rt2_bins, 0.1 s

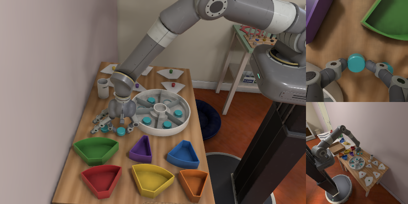R 657 138 41, 4 1 -100, 99 16 5, 36, tips 0 -32 176, 30 116 164, 0 27 178, -30 116 164. Camera 493 829 812, 4 -76 -65, -99 -13 9

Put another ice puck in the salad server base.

0 120 116 139 128 128 107 220 128 128 128 128 128 128 128 128 128 128 128 128
